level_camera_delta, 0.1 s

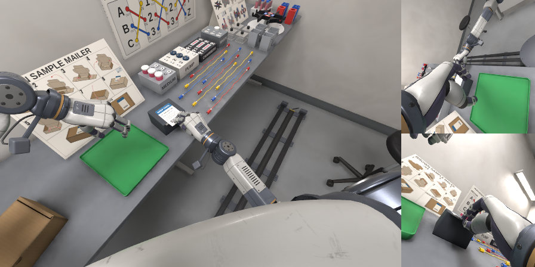R -88 530 433, -64 47 61, -34 -88 32, 0, tips 15 40 124, 24 52 125, 6 52 125, -10 40 61, -21 39 55. L -259 409 288, -3 98 20, -99 0 -16, 50, tips 15 -14 125, 23 -79 125, 7 -79 125, -10 -40 66, -21 -39 59. Base. Head -19 55. Camera 613, 0 82 58, 100 0 0

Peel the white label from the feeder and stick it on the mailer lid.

R500501500500500500500t502516493i498492497m499492496r500500498l500500498 L500500500t500499500i500500500m500500500r500500500l500500499 B500500500
